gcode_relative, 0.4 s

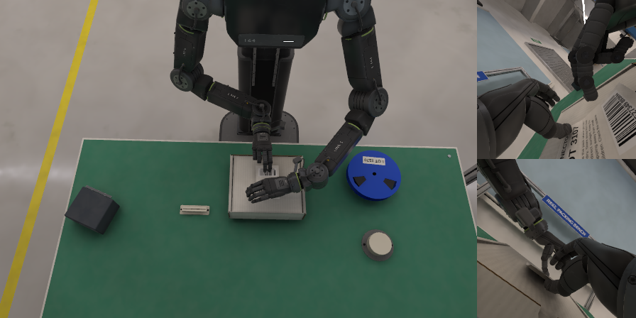R 432 7 105, 82 6 -57, 57 2 82, 25, tips 12 18 104, 20 55 105, 5 56 105, -9 35 54, -18 33 49. L 519 -28 105, 18 -64 -75, -20 72 -67, 45, tips 14 -11 104, 18 -69 106, 4 -69 105, -11 -70 102, -23 -71 92. Base. Camera 891 -55 1194, -41 -3 -91, -4 100 -1

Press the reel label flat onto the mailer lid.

T1 G91 G1 X-18.0 Y-1.9 Z1.6 A0.0 B0.0 C0.0 S20.8
T1 M100 (thumb) 0.7 3.5 0.0
T1 M100 (ring) 0.0 -1.1 0.6
T1 M100 (little) -0.5 0.0 1.0
T2 G91 G1 X-22.8 Y-2.6 Z-0.2 A0.0 B0.0 C0.0 S51.7
T2 M100 (thumb) -1.3 1.4 0.0
